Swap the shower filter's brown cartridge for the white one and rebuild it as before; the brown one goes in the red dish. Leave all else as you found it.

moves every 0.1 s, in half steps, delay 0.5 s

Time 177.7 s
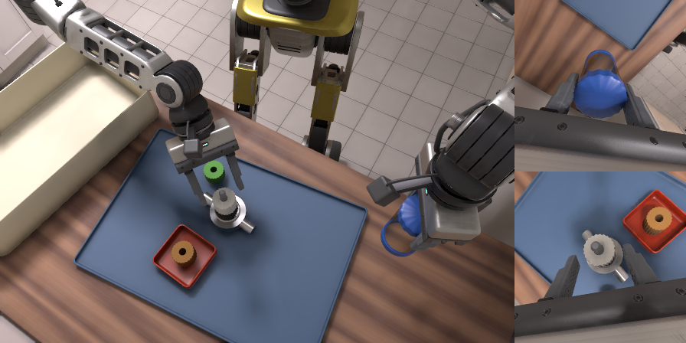C564 R478669323524582447409500459062e406613390 L552638297499600500508500600059e599601349

R494518525
R498506510500504500500
hold
hold
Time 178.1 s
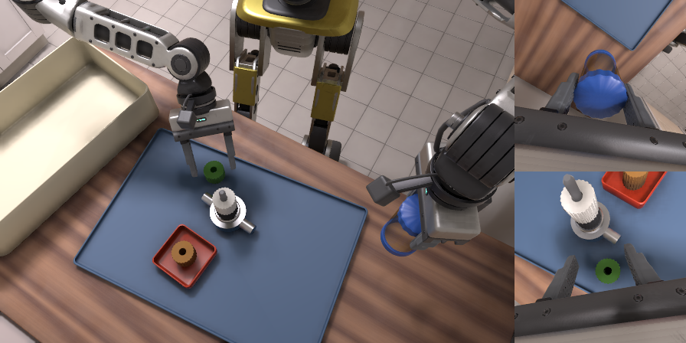C564 R472677338510582443401500483065e402618396 L552638297499600500508500600059e599601349

R500520494
R500538489503500500500
R502540490
R500528492
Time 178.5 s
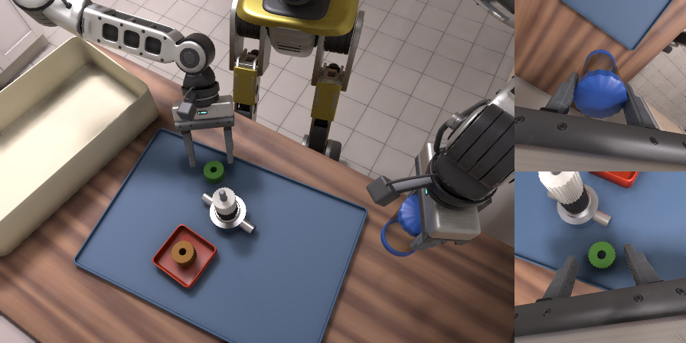C564 R471680343505582442400500491065e401622398 L552638297499600500508500600059e599601349

R502518496
R500510497
R501504499
hold
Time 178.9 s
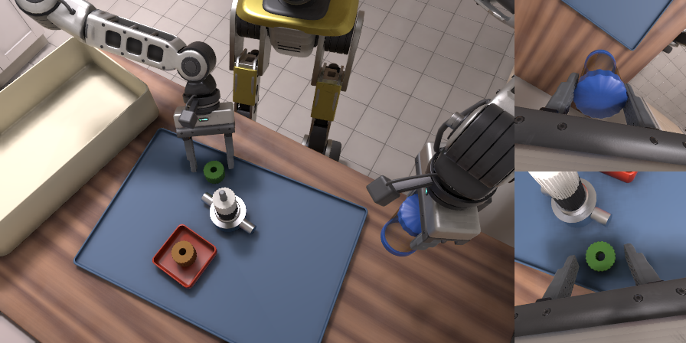C564 R471685342505582443400500491065e402624398 L552638297500600500508500600059e599601349

R500500500500500500473
hold
hold
hold
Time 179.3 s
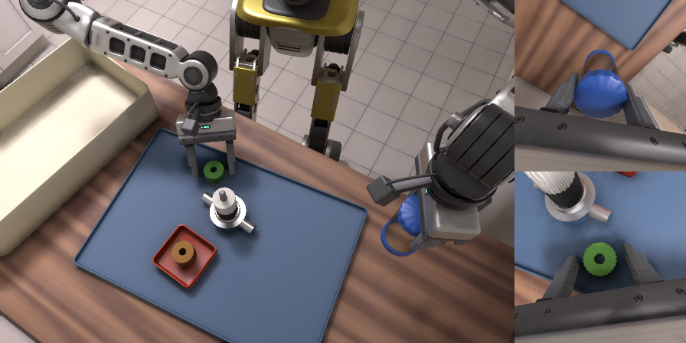C564 R471689341505582443400500491065e403626398 L552638297500600500508500600059e599601349

hold
R500500500500500500496
hold
hold
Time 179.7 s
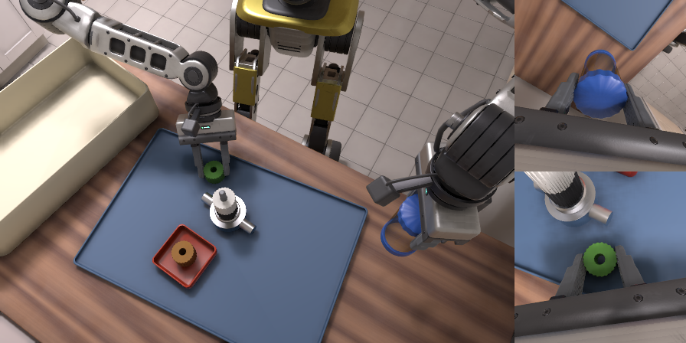C564 R471689341505582443400500491041e403626397 L552638297499600500508500600059e599601349

R501474499
R502448496e495470494
R503424489e493454490
R506414483e502452484
R508410479e502448484
R509412475
R511422468
R515438458
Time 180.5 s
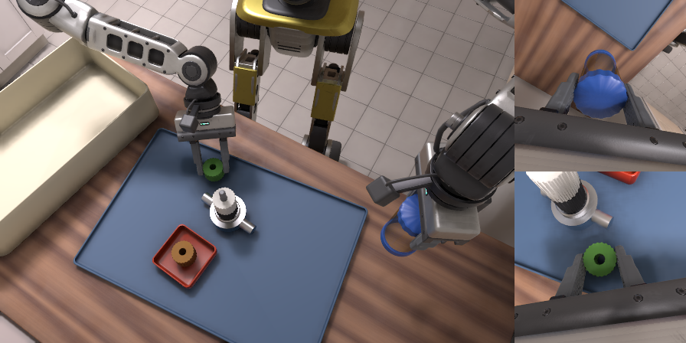C564 R471683340505582443400500491041e403624397 L552638297500600500508500600059e599601349

R522462441
R525484430
R523496434
R517500451
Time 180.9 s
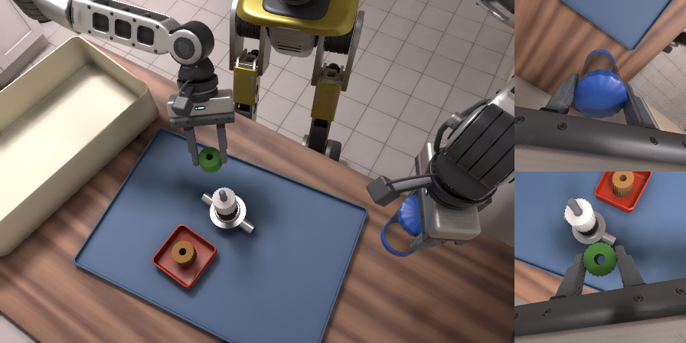C564 R472667337505582443400500491041e403613394 L552638297500600500508500600059e599601349

R509502475
R503502492
hold
hold
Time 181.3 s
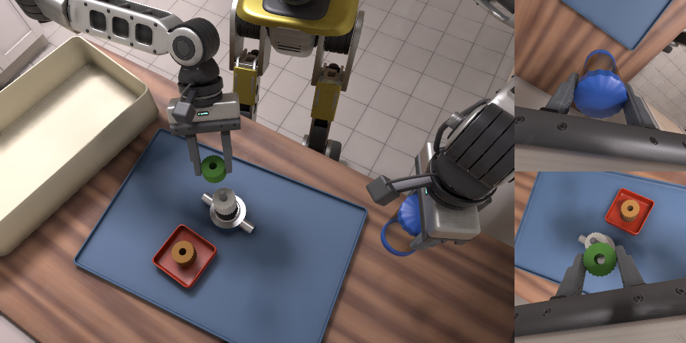C564 R477656325505583444400500491041e410609387 L552638297500600500508500600059e599601349

R499508501
R500518503e500500500
R501524501
R500526500500498500500
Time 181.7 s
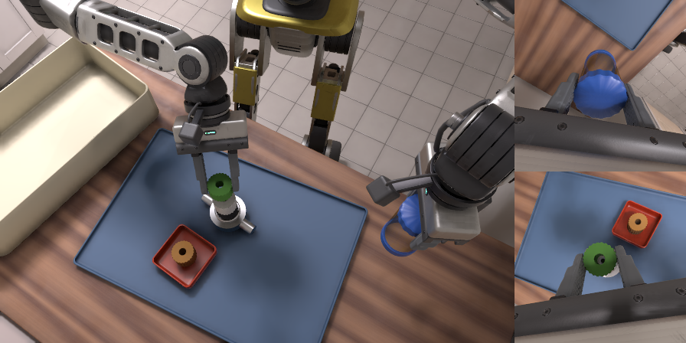C564 R479656318505582443400500491041e414609384 L552638297500600500508500600059e599601349

R500534500
R500538500
R500526500
R500510500
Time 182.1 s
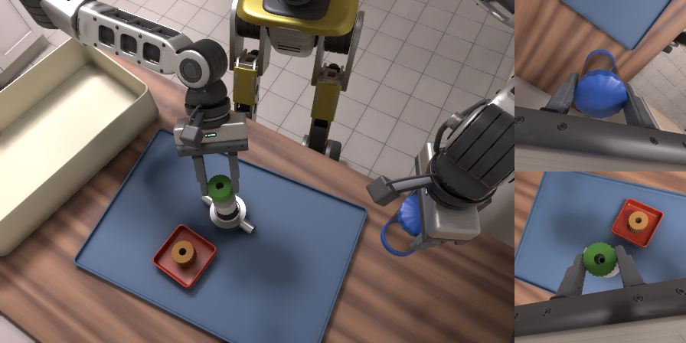C564 R479658318505582443400500491041e414610384 L552638297500600500508500600059e599601349

hold
hold
R500502500500500500520
hold
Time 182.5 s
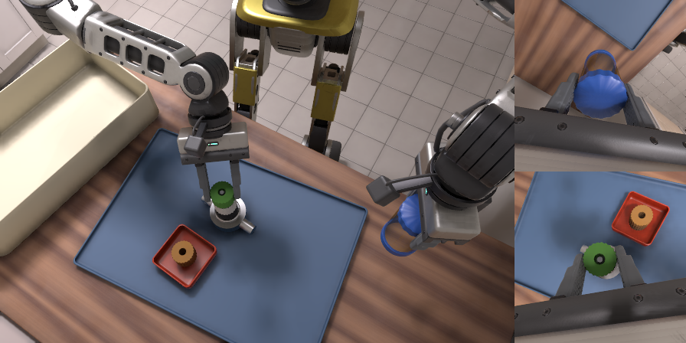C564 R479666318505582444400500490041e414613384 L552638297500600500508500600059e599601349

hold
hold
hold
hold
R498480516 L470500509
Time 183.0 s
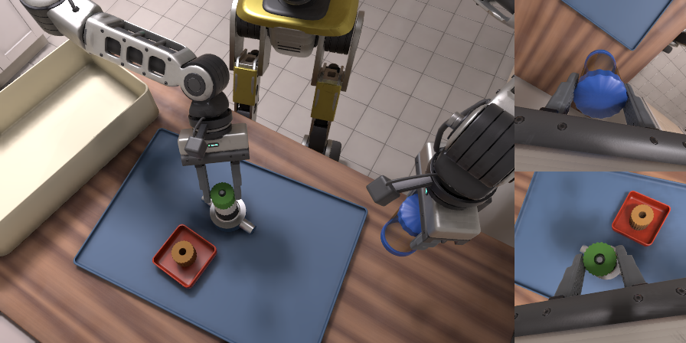C564 R479666318506582443400500490058e414613384 L552638297499600500508500600059e599601349

R496466531500498500500 L439500519
R494478541497484497500 L409500528499502499500
R496504545492466494475 L396502532500504500500
R493528545487454493500 L390502535
R490540539486448491500 L390502535500502500500
R482544525486446491500e450512566 L389502533500502500500
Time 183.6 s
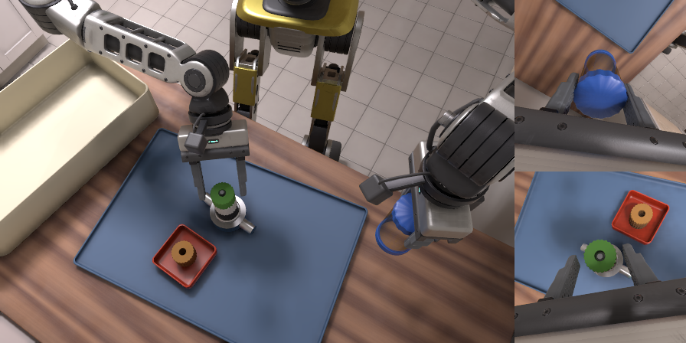C564 R479663320506582443401500490061e413613385 L548638298499600500508500600059e598601349

R476542509486448491500e462500555 L391502533500502500500
R473534495487456493500e476488533 L409502528
R478526491489464494500e488478514 L430502522500502500500
R478520488490468495500e497472500 L440500518
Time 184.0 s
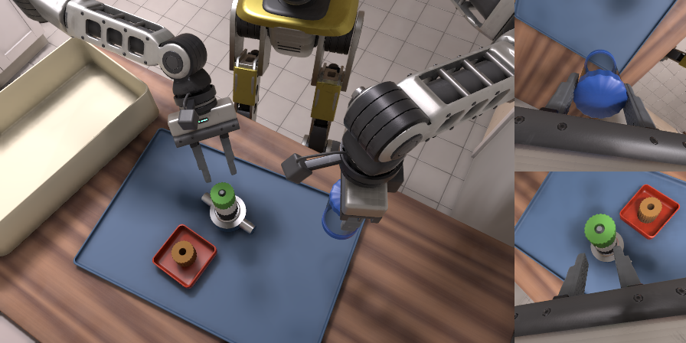C564 R478665329524578442406502465036e403614394 L526638305500600500510500599059e586601344

R476518487490472495500e499490501 L431500521499502501500
R476518487490474495500e498522507 L413502527499504501500
R480516491493478496500 L407500530
R490508495497486497500 L420500526
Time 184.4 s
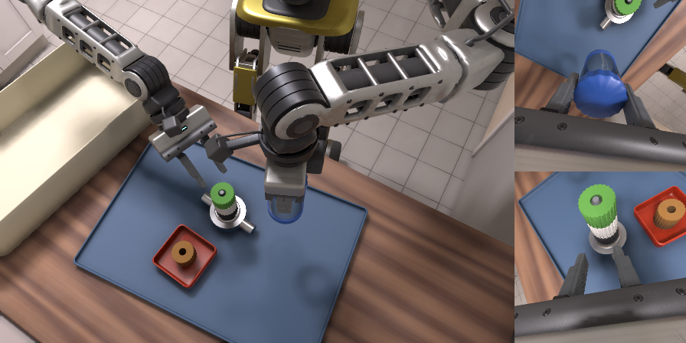C564 R473674331548570447424503435036e395615405 L505639312501600500512500599059e570600341

L447500517
L477500508
hold
L500500500
